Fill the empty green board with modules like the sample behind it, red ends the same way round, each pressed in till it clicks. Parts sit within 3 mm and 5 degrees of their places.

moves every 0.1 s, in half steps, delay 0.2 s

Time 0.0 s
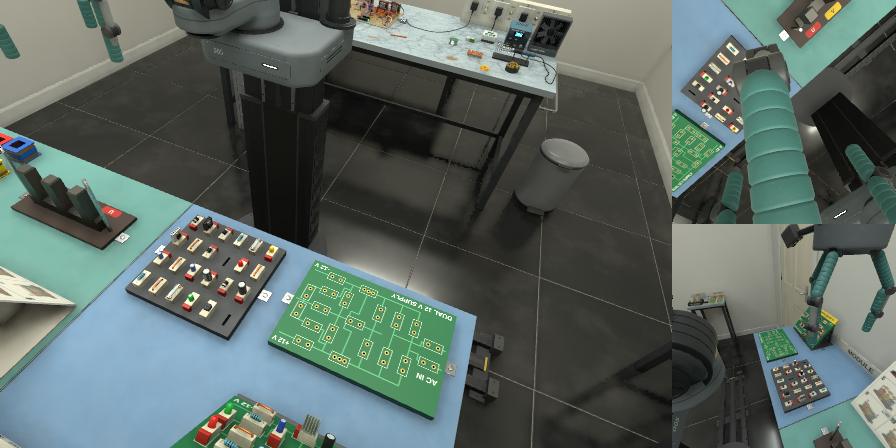C547 R415564387500600500408500540128e438487441

hold
B500503500
B500511500
B500523500
B500535500
B500545500
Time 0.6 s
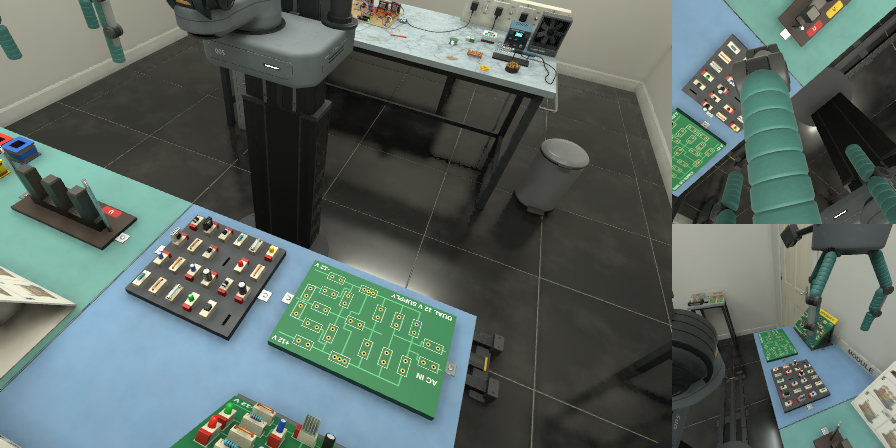C547 R416564386500600500408500540128e440487440

B500553500
B500560500
B500564500
B500567500
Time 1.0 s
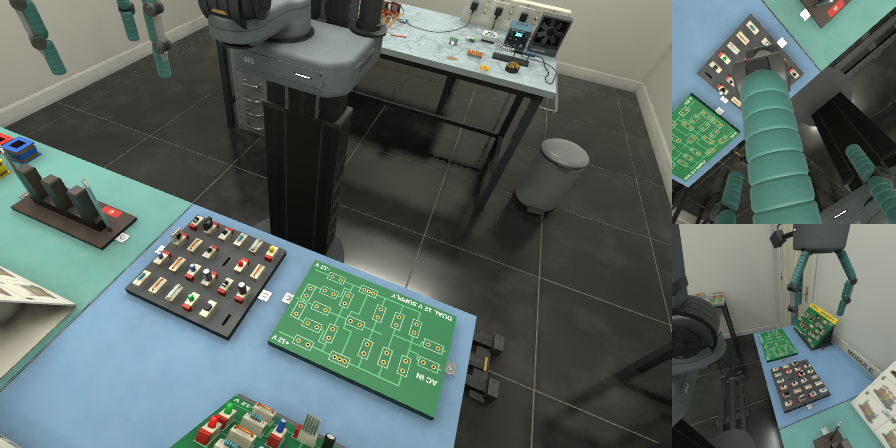C547 R436564378500600500408500540128e457487433

B500567499
B500565499
B500561500
B500556500
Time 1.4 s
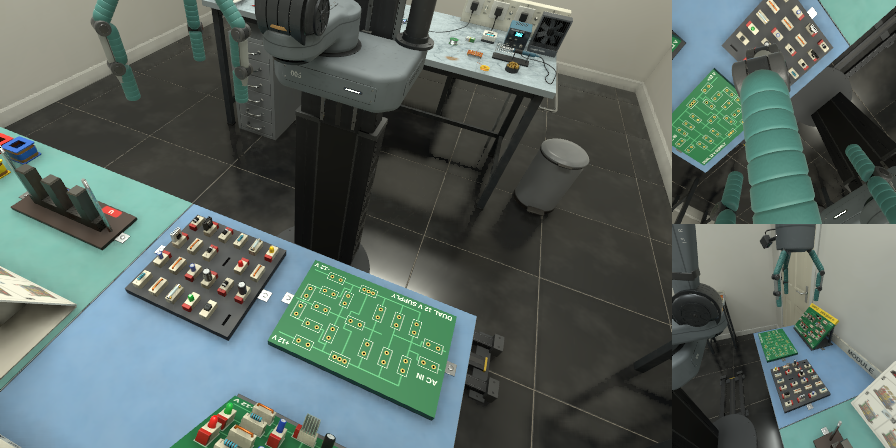C547 R462564367500600500408500540128e483487422

B500548500
B500539500
B500529500
B500518500
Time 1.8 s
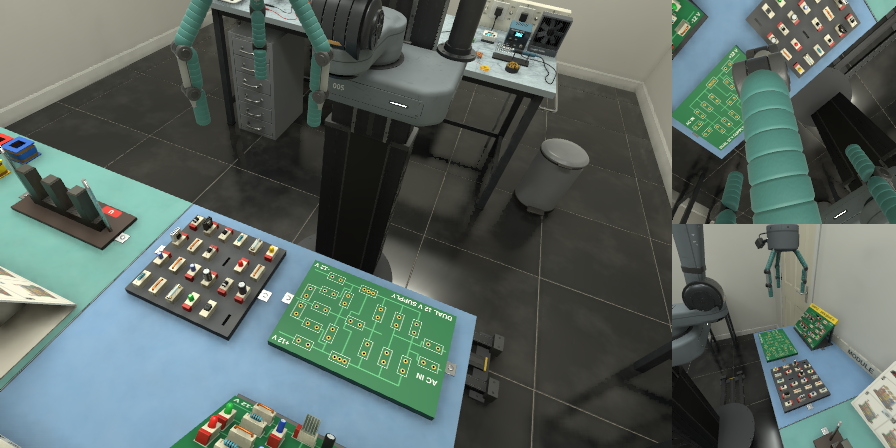C547 R484564358499600500408499540128e505487413

hold
hold
hold
hold
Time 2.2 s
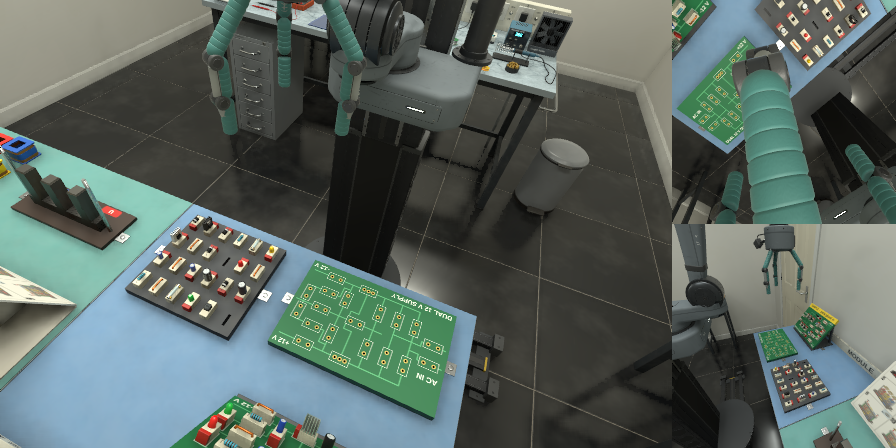C547 R489564355499600500408499540128e513487409

hold
hold
hold
hold
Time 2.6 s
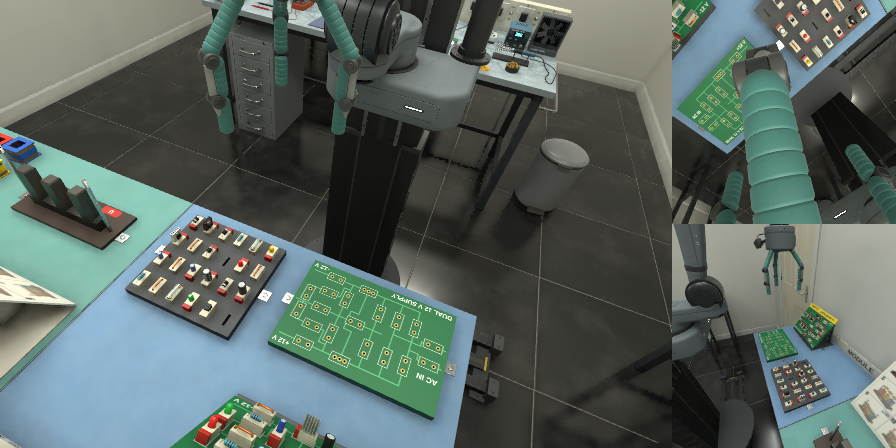C547 R489564355500600500408500540128e513487409

hold
hold
R488510499500496500460
R472524497500492500460
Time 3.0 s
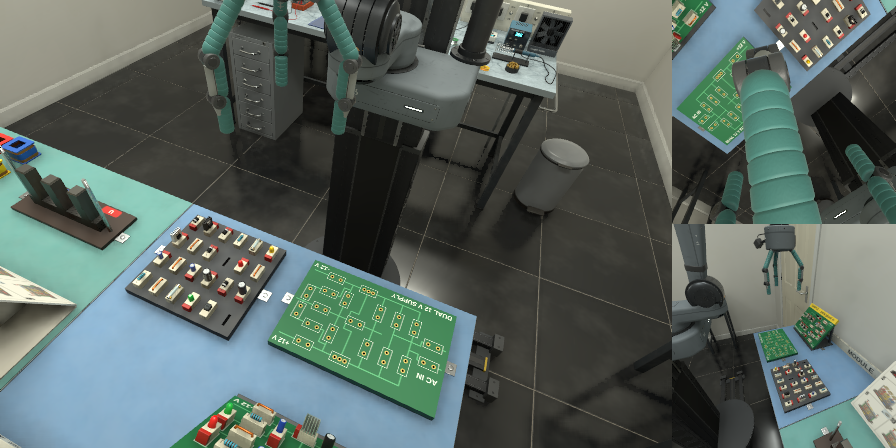C547 R489564356500600500408500540128e513487409

R452540494500486500460
R436554491500482500460
R419566490500478500460
R411574488498474500460
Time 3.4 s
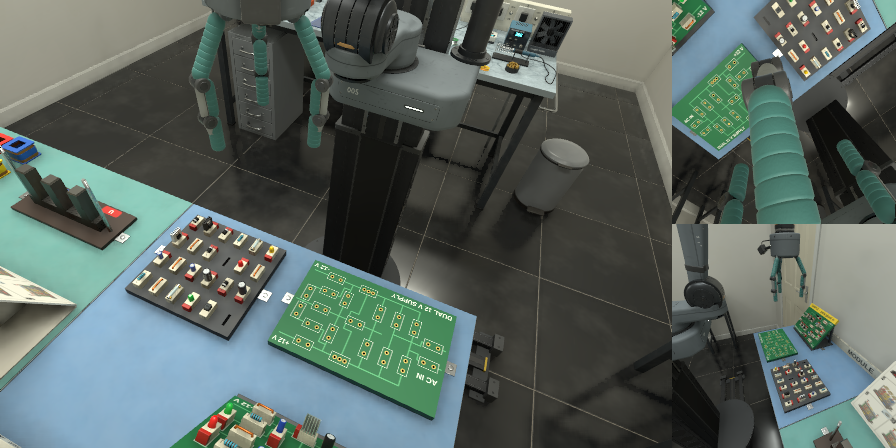C547 R482570355500600500405500532108e509488407

R407576488498472500460
R405576488498472500460
R405578488498472502460
R407576488498472502460
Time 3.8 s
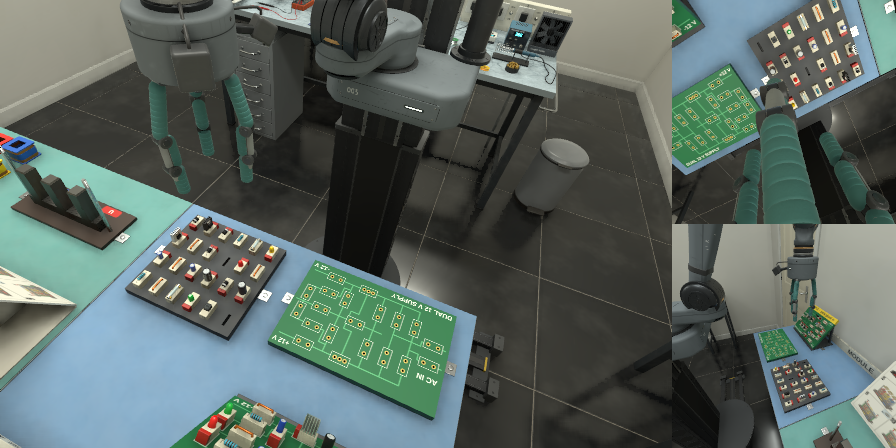C547 R463586353501600501401501514072e496492399

R417568488498476502500
R425560490498478502500
R446546493498484502500
R464530496498490502500
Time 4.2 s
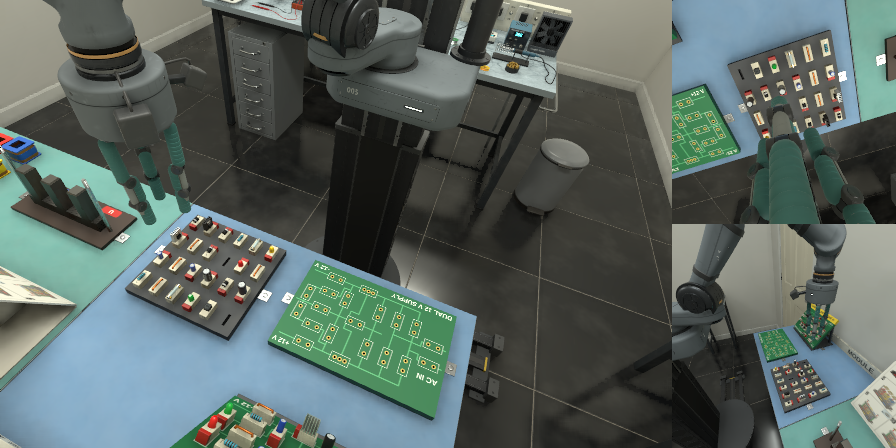C547 R445602350501600501400501495036e480501391

R482512497
R494502498498498502500
hold
hold
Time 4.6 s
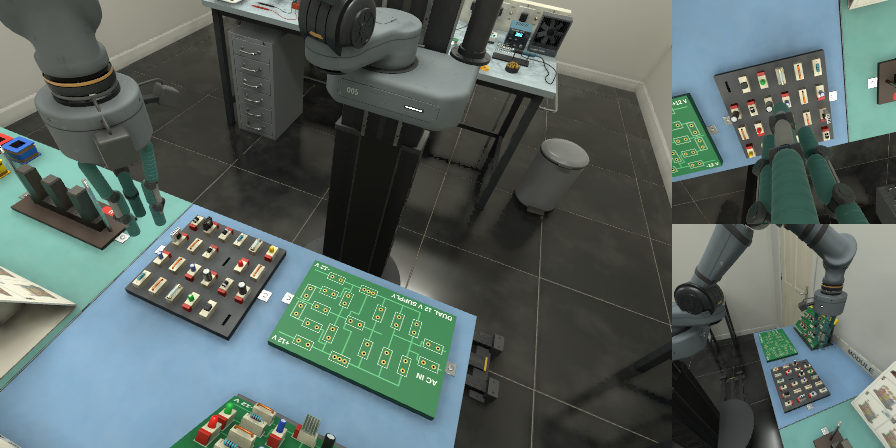C547 R438607350500600500401500488027e473507388

hold
R500506498e500506500
R500518500e500518500
R500532500e500532500
R500544500e500540500
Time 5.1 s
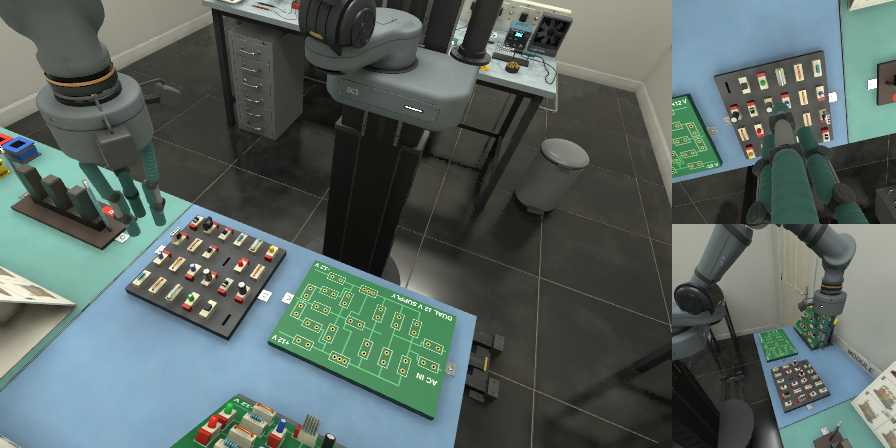C547 R438608350500600500401500488027e473507388

R500552498e498546496
R500548500e500544498
R500544500e500542500
R500540500e500540502
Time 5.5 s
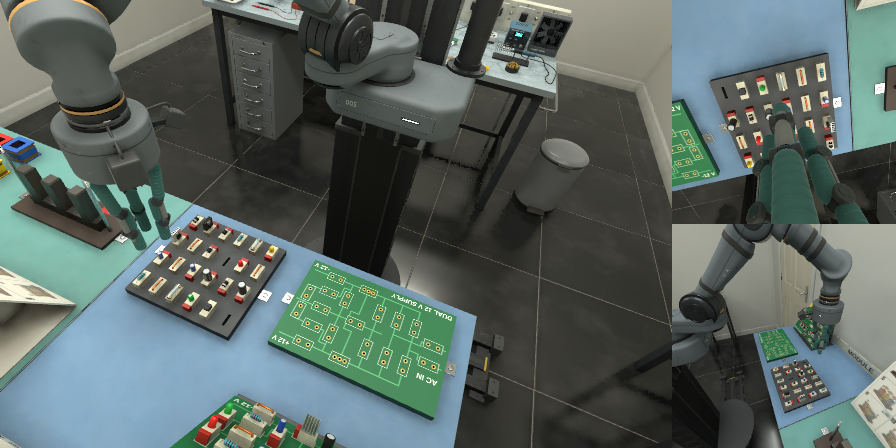C547 R438617350500600500401500488027e473515388

R500540500e500540500
R500540500e500540500
R500542500e500540500
R500538500e502538502
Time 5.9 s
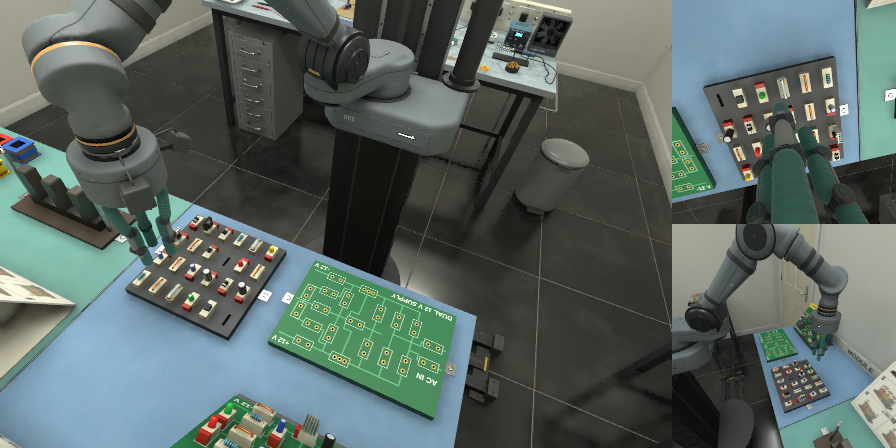C547 R438626350500600500401500488027e473524388

R500538500e502540502
R500540500e502542502
R500544500e500544500
R500542500e500542500
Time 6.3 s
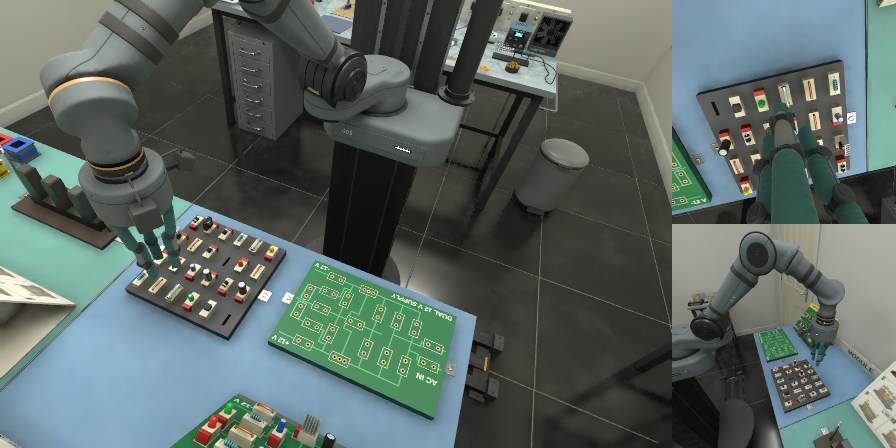C547 R438634349500600500401500488027e473533388

R500536500e502540502
R500526500e502534504
R500514500e502520504
hold
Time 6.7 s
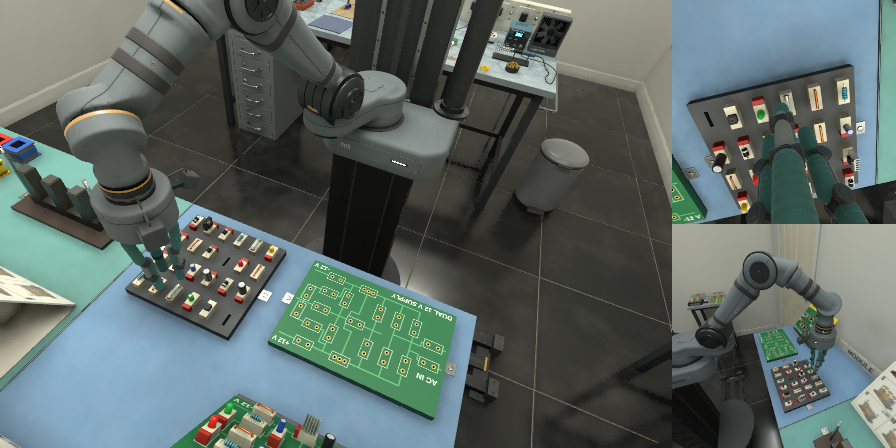C547 R438643349500600500401500488027e473542388

hold
hold
hold
R492504502
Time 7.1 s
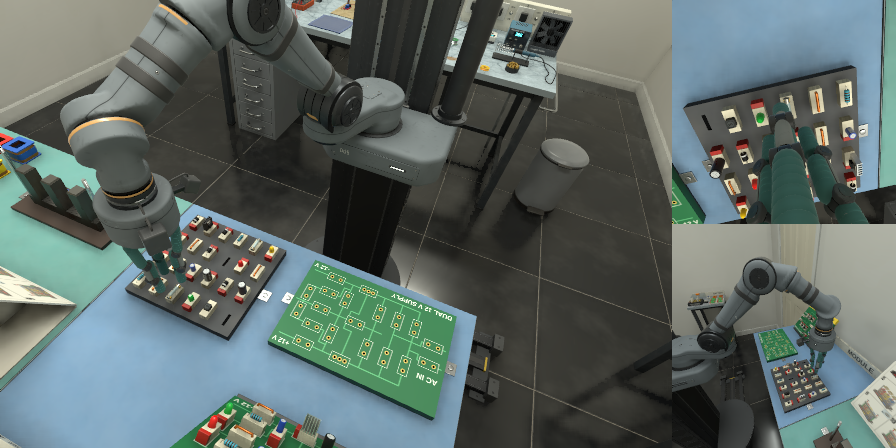C547 R438645350500600500401500488027e473544388

R484514503
R486546503
R496576500
R500570500
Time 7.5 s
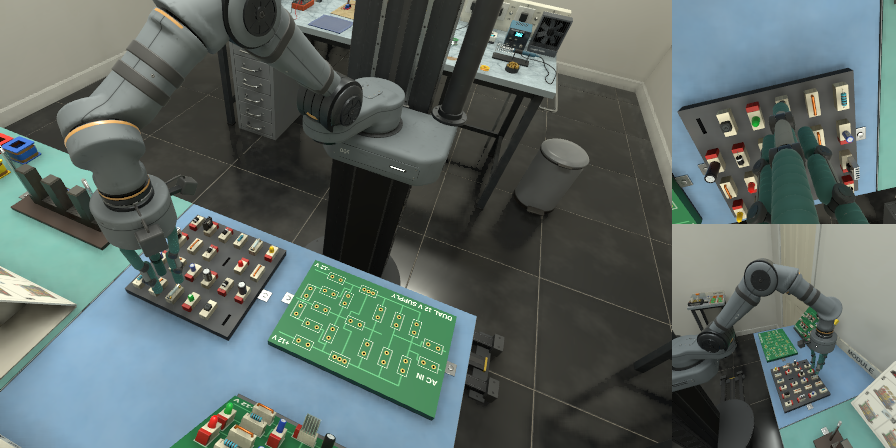C547 R436647350500600500401500488027e472545388

R500544500
R500522500
R500512500
hold
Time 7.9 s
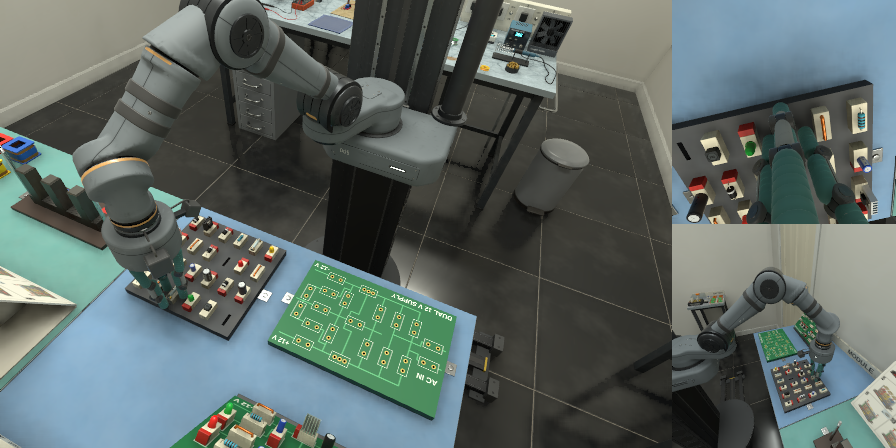C547 R436660350500600500401500488027e468551384

R500502500
hold
R500500500500500500473
hold
hold
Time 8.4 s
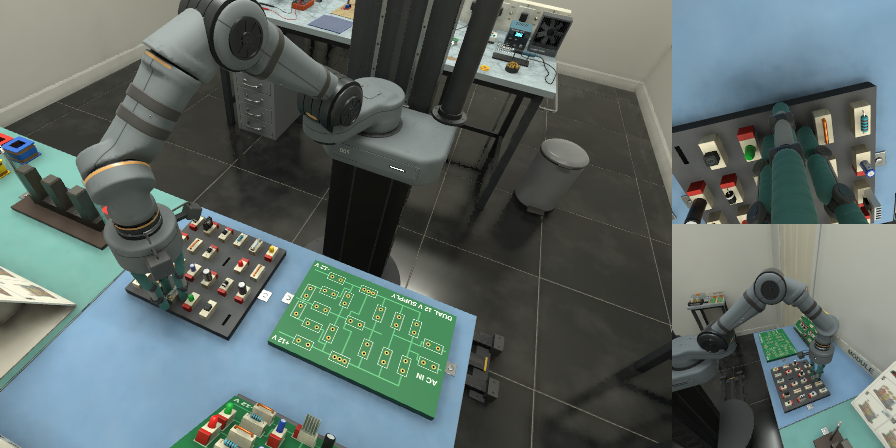C547 R436661350500600500401500488027e468551384

hold
hold
hold
hold
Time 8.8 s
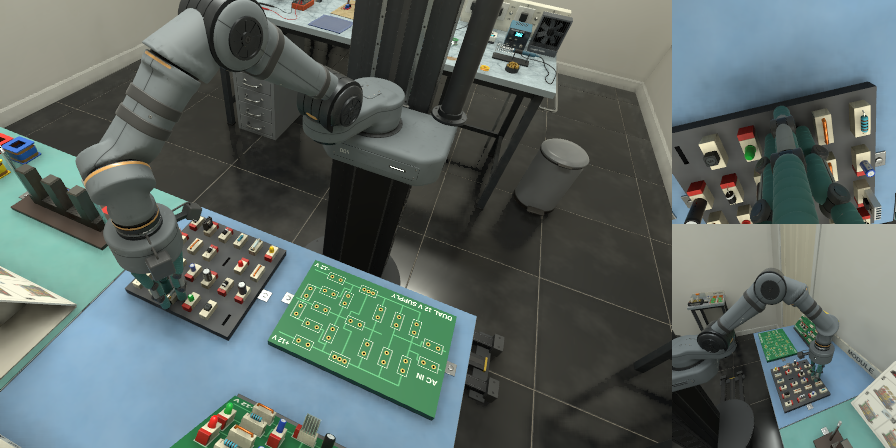C547 R436661350500600500401500488020e468551384

hold
hold
hold
R500484500
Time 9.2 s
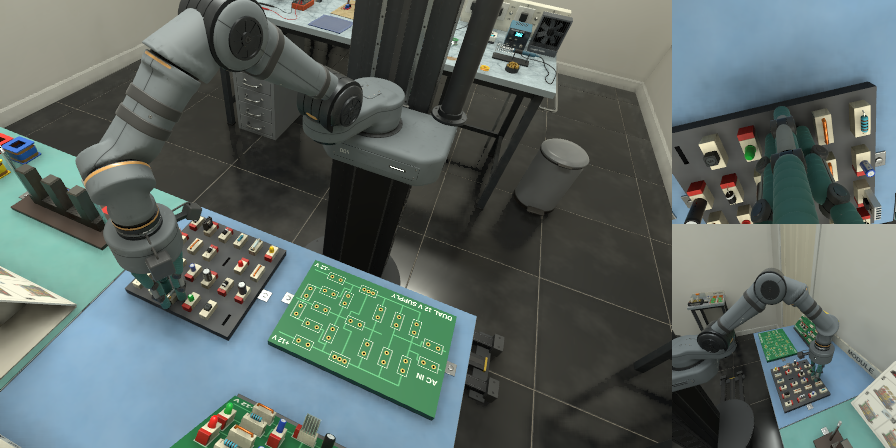C547 R436661350500600500401500488019e468551384

R502464500
R502446500
R508442498
R534456492500504500500
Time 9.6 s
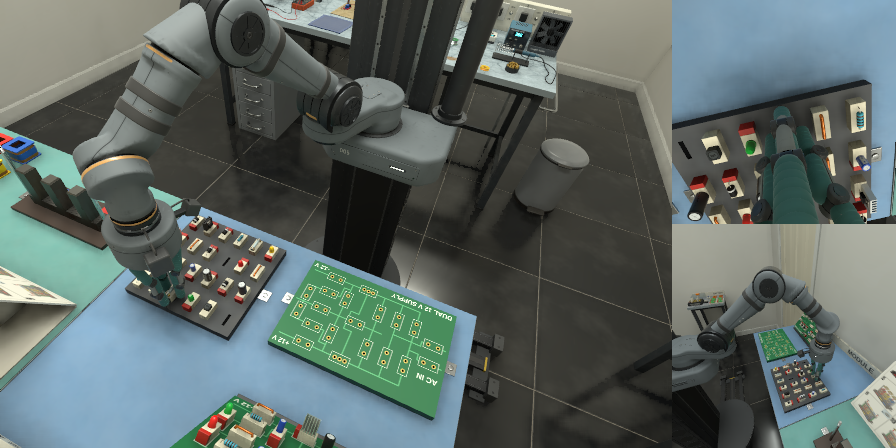C547 R436657350500600500401500488019e469550385

R567476485500508498500
R599490479500514500500
R615496475502522500500
R623498474502530500500
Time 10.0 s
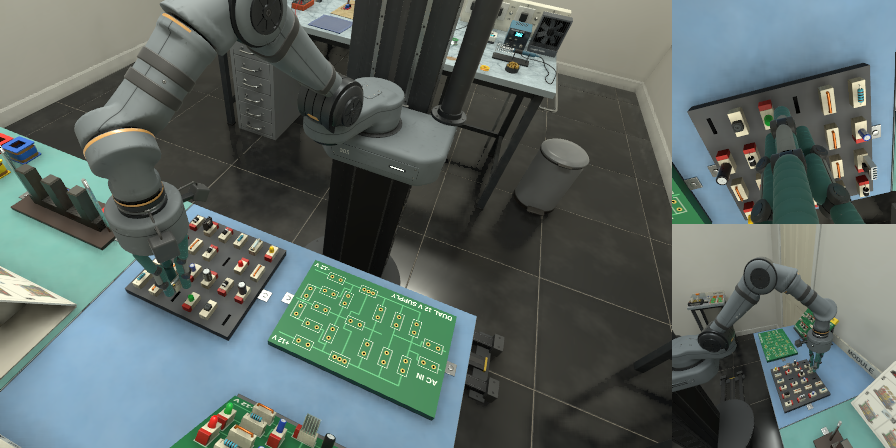C547 R443648348500600499400500491019e476544387

R623500474502540498500
R621500474500550498500
R621500474500558498500
R623500474500566498500
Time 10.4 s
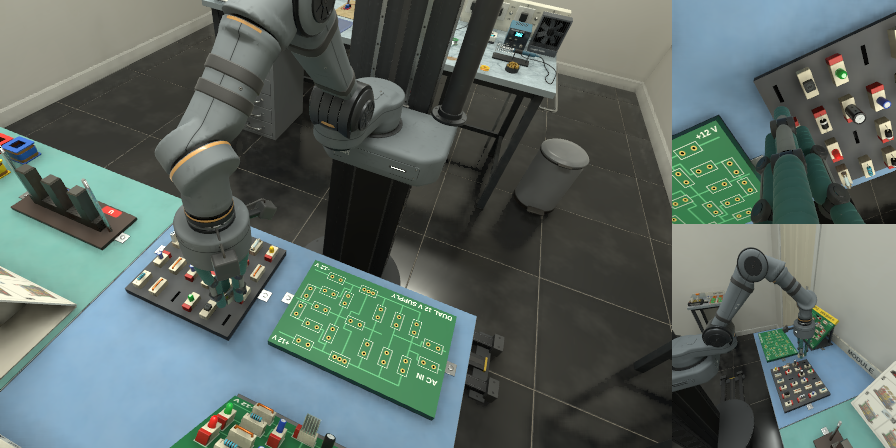C547 R468647343500600500401500513019e492538384

R623500474500574500500
R621500472500576500500
R621500472500574498500
R621498474500570498500
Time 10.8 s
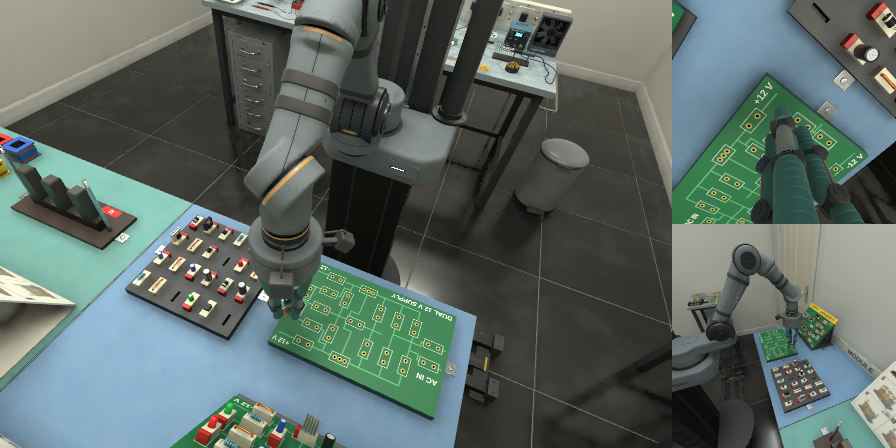C547 R494647337500600500418500557019e509536380

R621498474500564500500
R623500474500554500500
R623502474500544498500
R613504475500534498500
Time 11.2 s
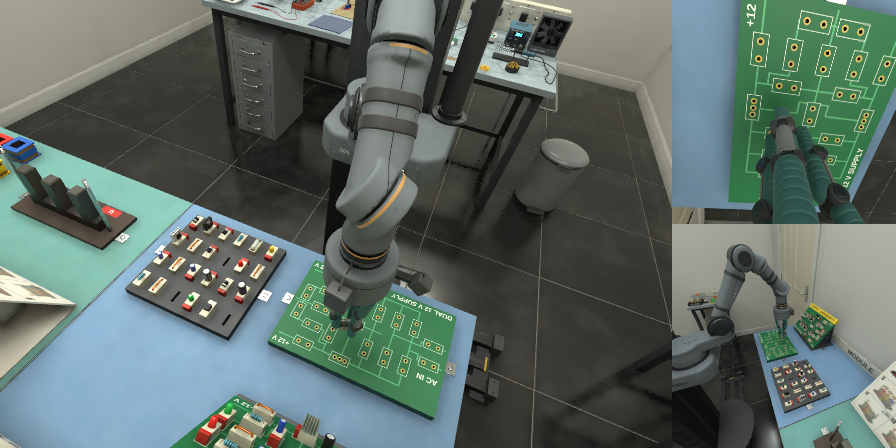C547 R520647331500600500456500590019e526536376

R601510477500524498500
R583522482500516500500
R563532485498510500500
R538536490498506498500
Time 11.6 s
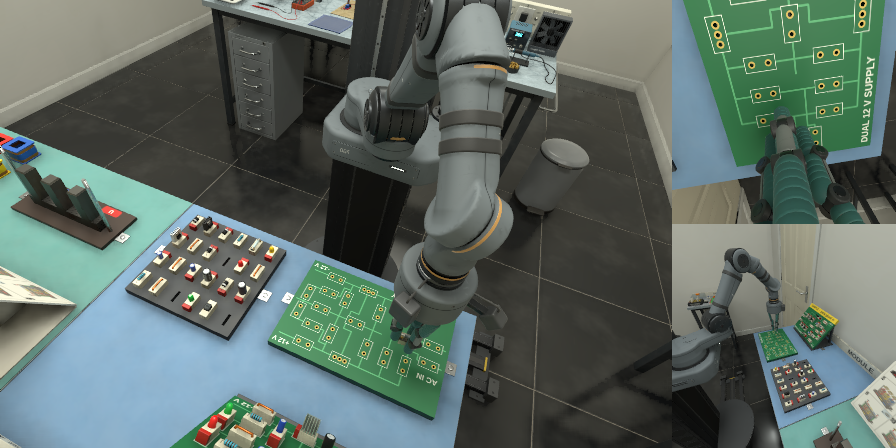C547 R545648326500600501481500598019e542539372

R518532495498504498500
R506518500
R502506502500502500500
hold
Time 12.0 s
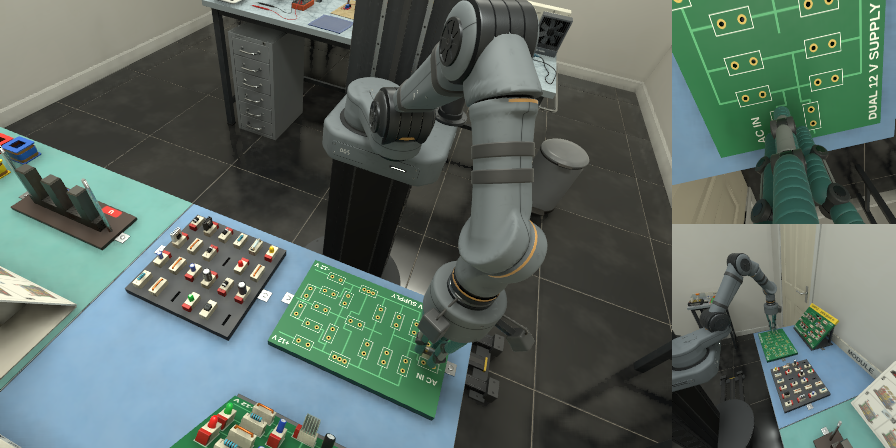C547 R554655323500600500487500599019e548543368

hold
R498502494
R498504490
R498506490
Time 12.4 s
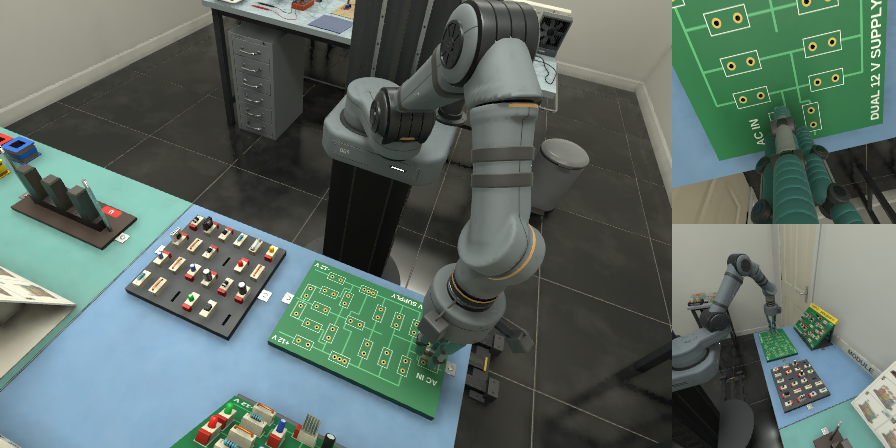C547 R554656323500600500488500599019e548543368

R500506496
R500508500
R500512502
R500516500
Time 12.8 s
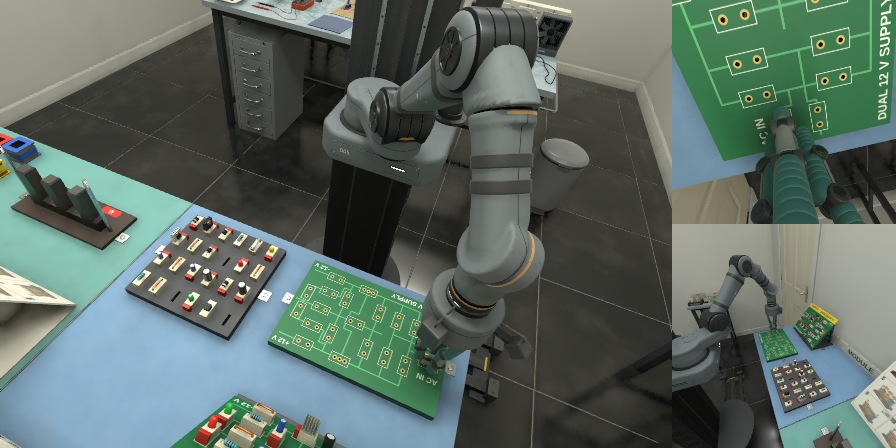C547 R554657322500600500488500599019e548545366

R500518500
R500516500
hold
hold
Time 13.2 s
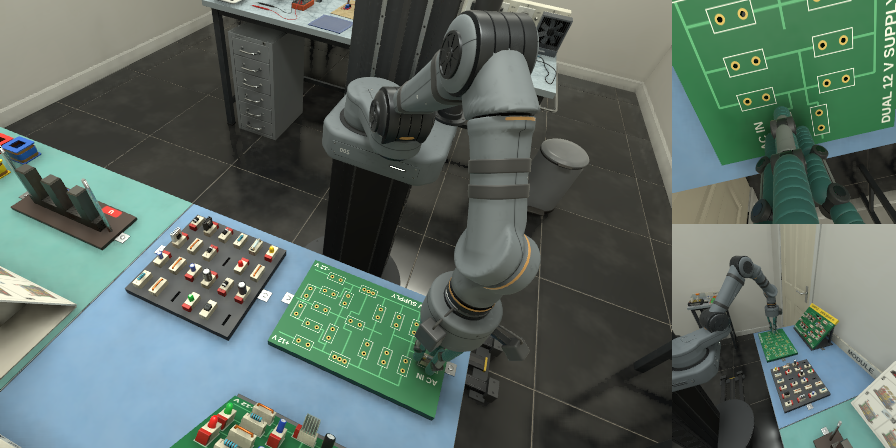C547 R554659322500600500488501599019e548546365

R500520500
R500528500
R500530500
hold
R500512500
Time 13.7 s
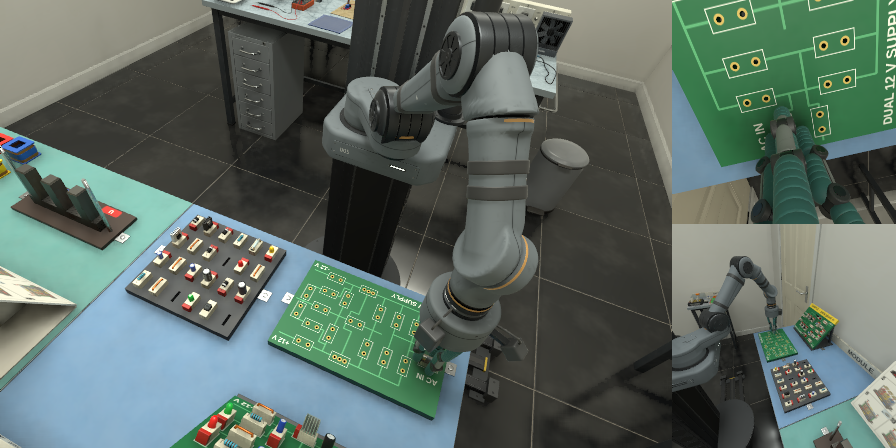C547 R554660322501600499488501599019e548546365

R500500500
R500498500
hold
hold
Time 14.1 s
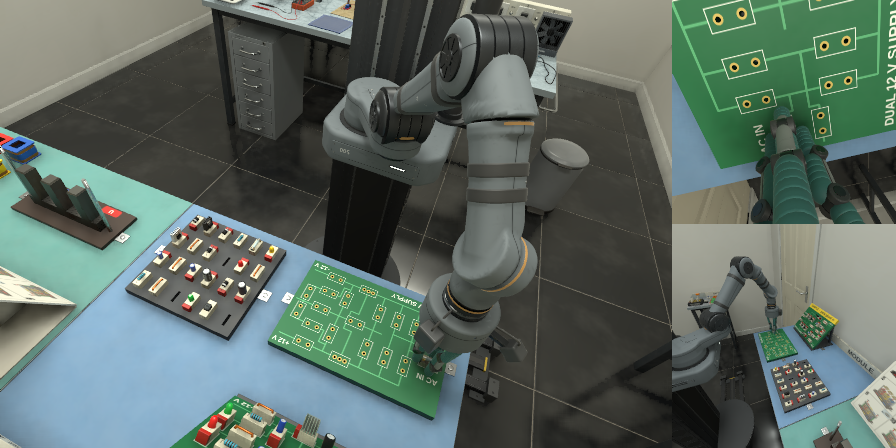C547 R554660322500600500488500599019e548546365

R500498500500500500510
R500498500500500500507
hold
hold
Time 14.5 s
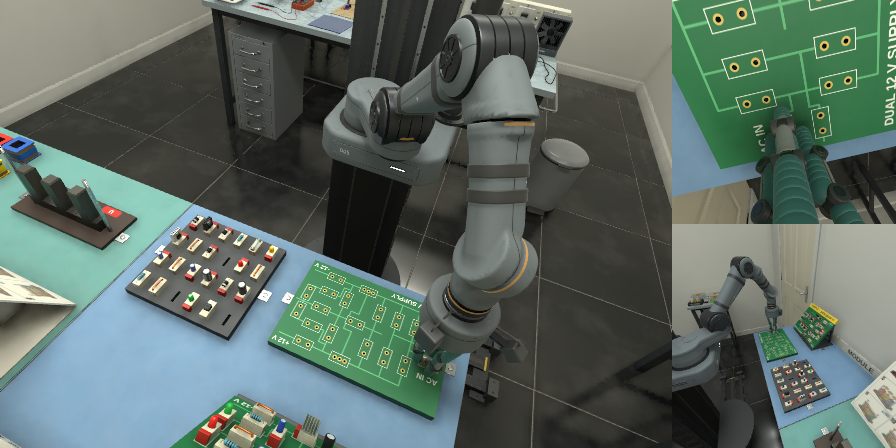C547 R554660322500600500488500599020e548546365

R500488500
R500468500
R488452509500498500500
R467446524500492502500
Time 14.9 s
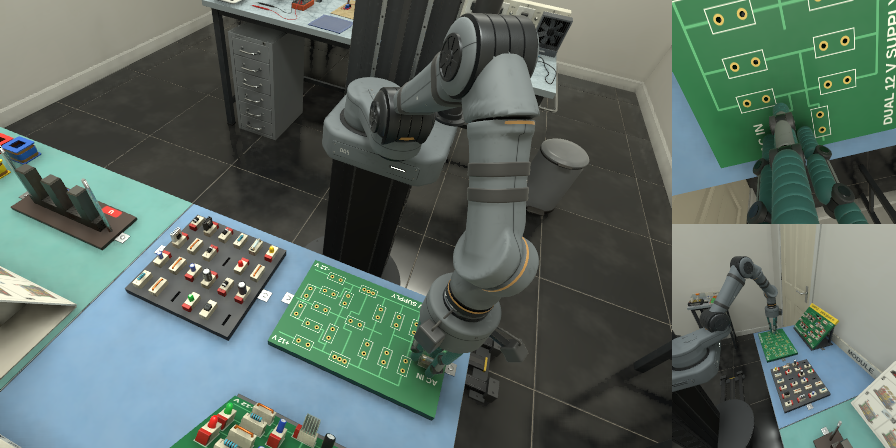C547 R554659322500600500488500599026e548546365

R442456541500486500500
R419474556500478500500
R401490567502464500500
R393496573502448500500
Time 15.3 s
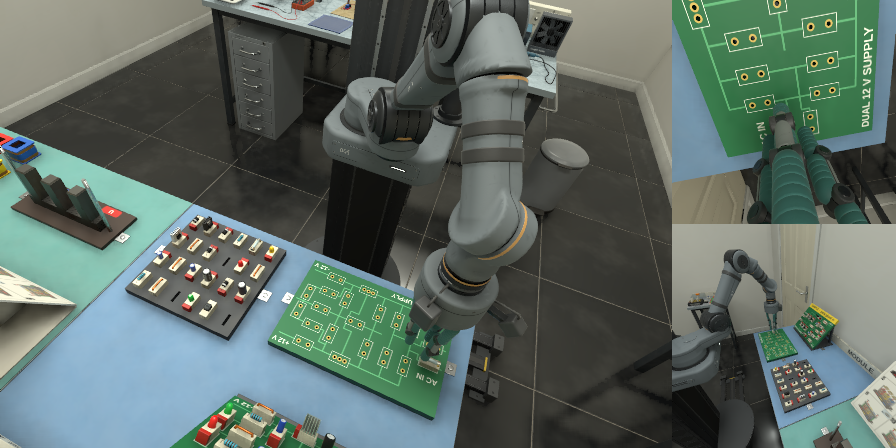C547 R548649327500600499482501598026e544538373

R391500573502434500500
R391500573502422502500
R391500573502412502500
R393500575502408502500
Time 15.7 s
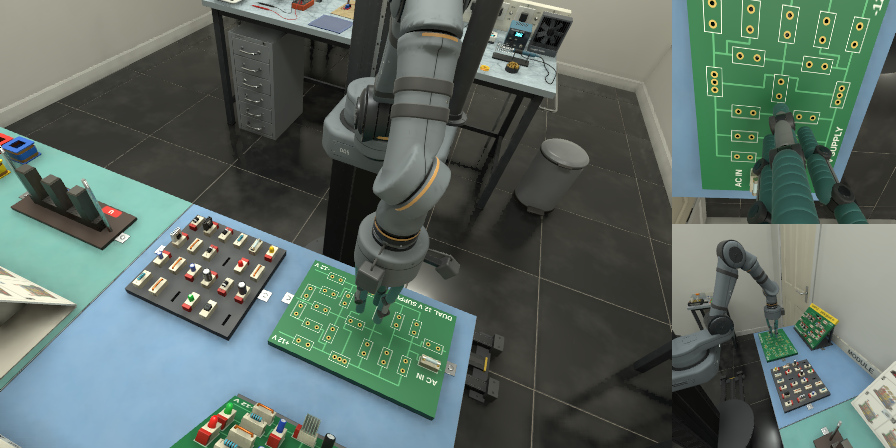C547 R526648342501600499449501586026e529532384

R391502575502410500500
R393502573502418500500
R393500571500430500500
R397500571500446502500
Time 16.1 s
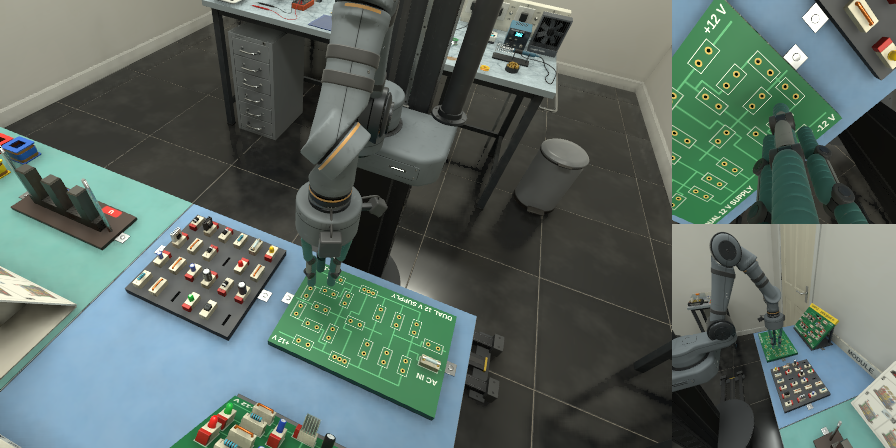C547 R503648358500600499407500537026e513529395

R405502567502462502500
R417504558502474502500
R434508545502484500500
R452514534502490500500
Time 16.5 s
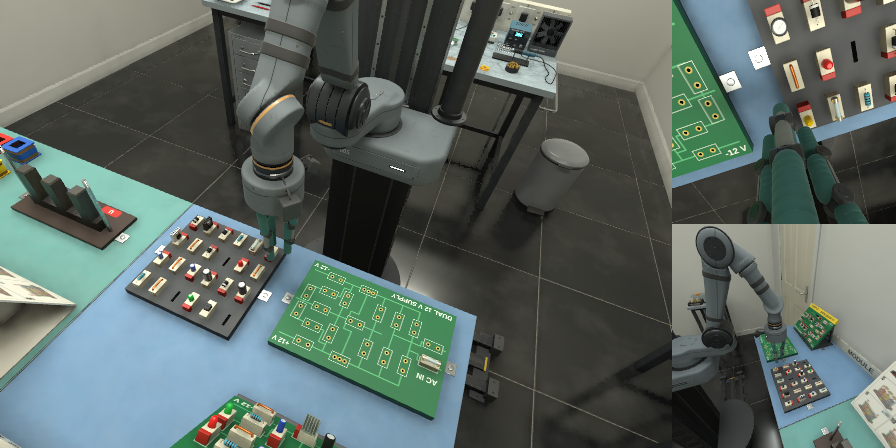C547 R481648373500600499400500497026e499528405

R469512521
R486506509
R498502502500500502500
hold
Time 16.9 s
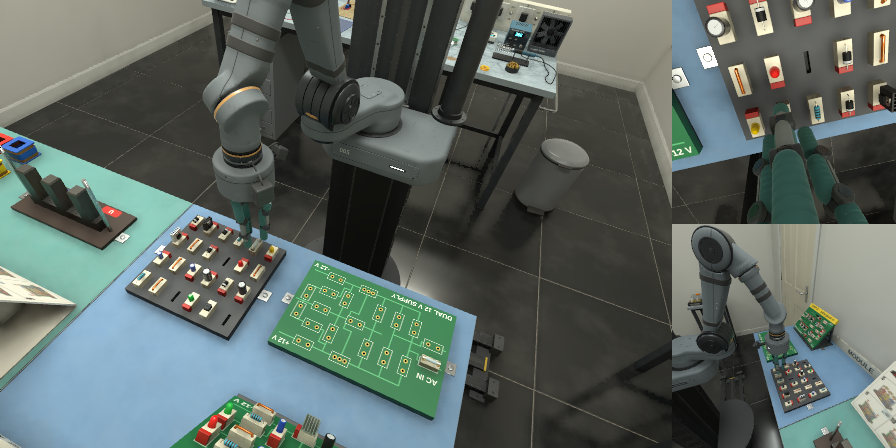C547 R470650381501600500401501488026e491528408

hold
R502502498
R504510496
R502524496
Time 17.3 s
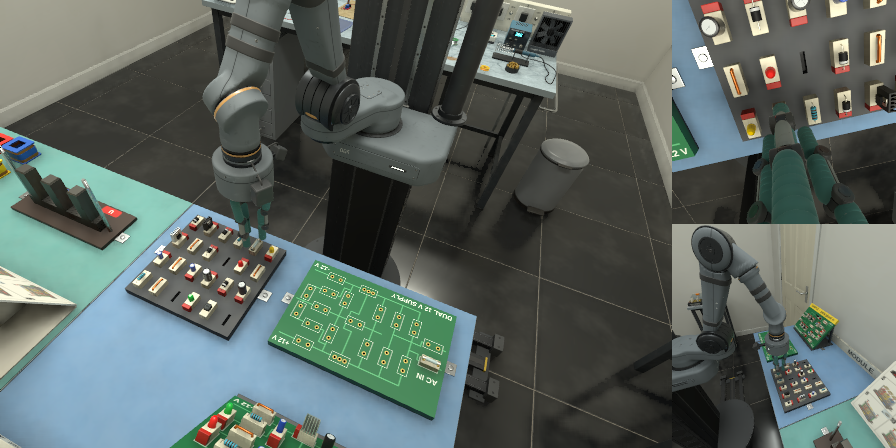C547 R469650381500600500401500488026e491528408

R500538498
R500540500
R500534500
R500522500
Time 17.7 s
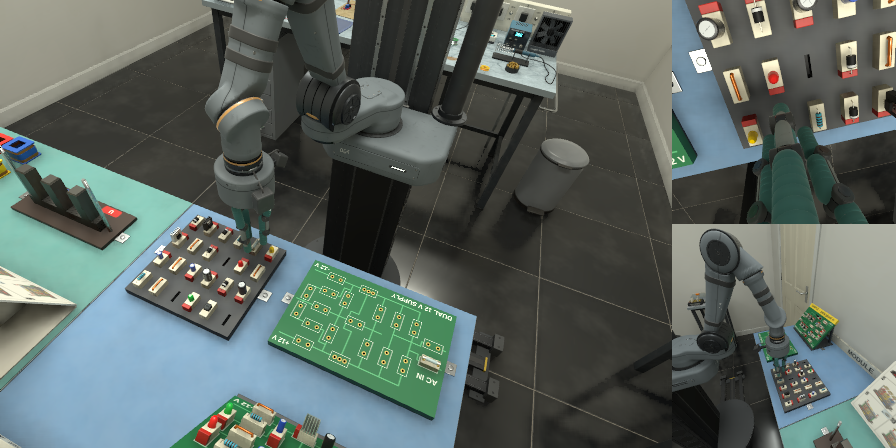C547 R470655381500600500401500488026e488530404

R500512500
hold
hold
R500500500500500500474
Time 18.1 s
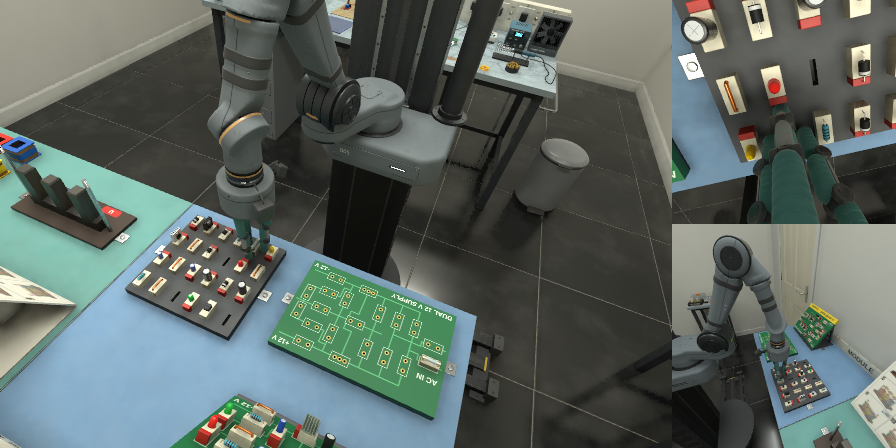C547 R470660381500600500401500488026e485533400

hold
hold
hold
hold
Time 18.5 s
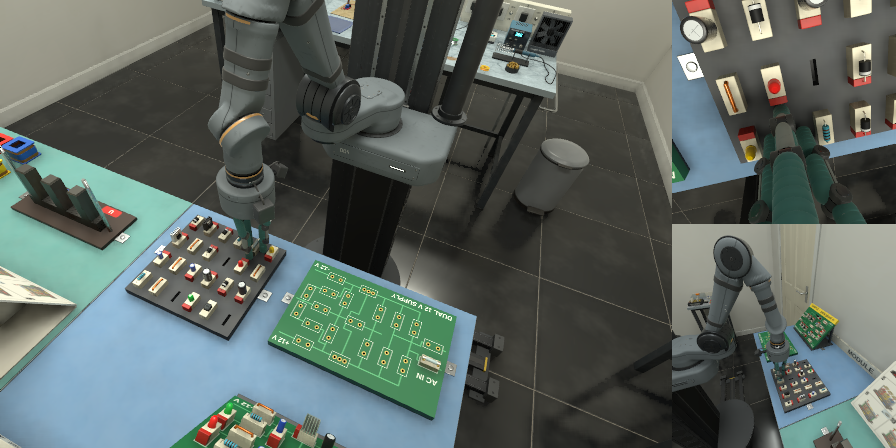C547 R470661381500600500401500488021e485533399

hold
hold
hold
hold
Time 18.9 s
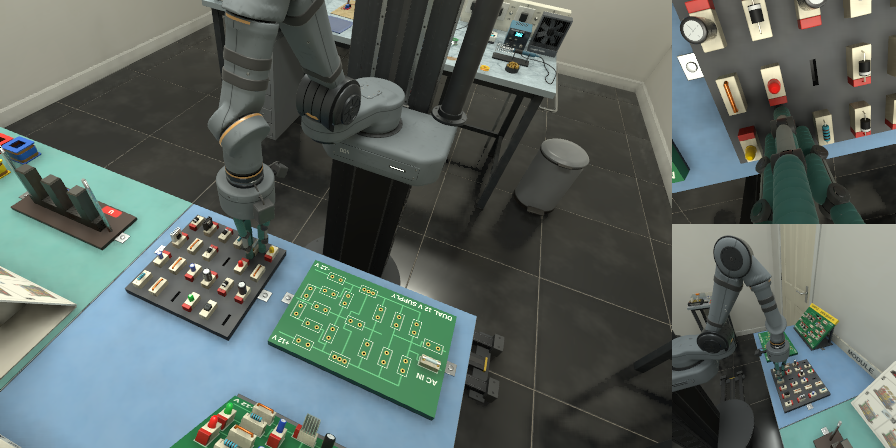C547 R470661381500600500401500488019e485533399

hold
R500482500
R500462500
R502444500
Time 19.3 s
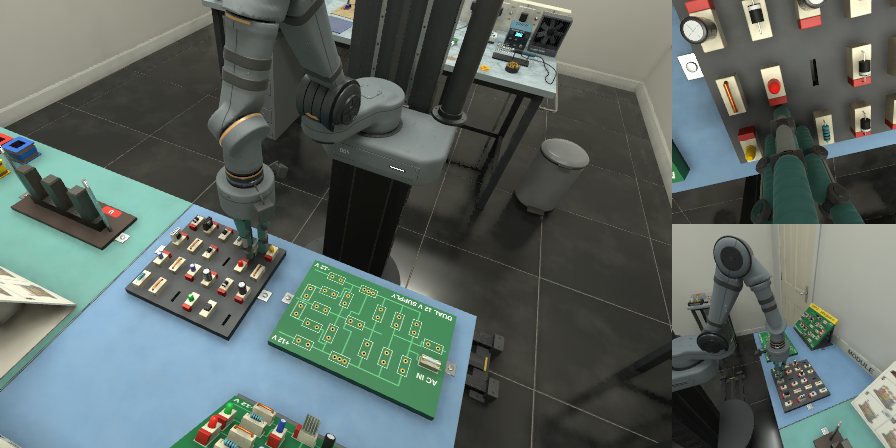C547 R470660381500600500401500488019e485533399

R510438498500502500500
R535454482500506500500
R564474463502512500500
R594490448502522500500
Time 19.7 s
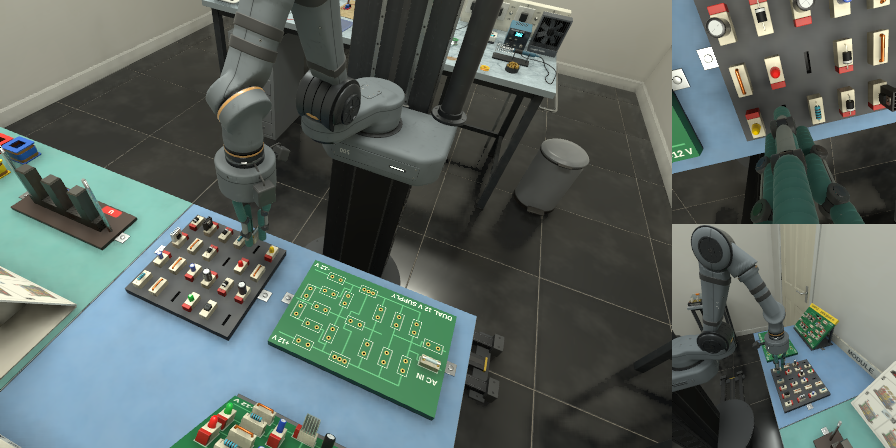C547 R471648380500600499401500489019e492528408

R609498437500532500500
R615500436500548498500
R615500436498564498500
R615500436498578498500
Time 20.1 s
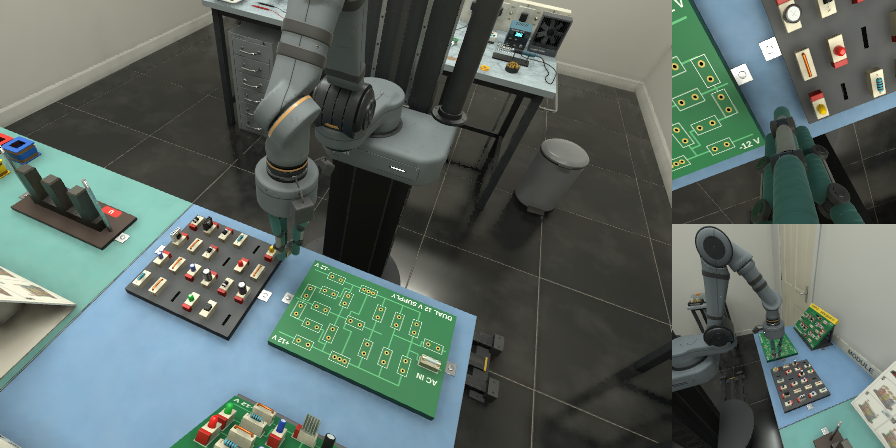C547 R491646368499600500400499508019e505527404

R615500435498588500500
R615500435500592500500
R615500435500592498500
R615500436498584498500
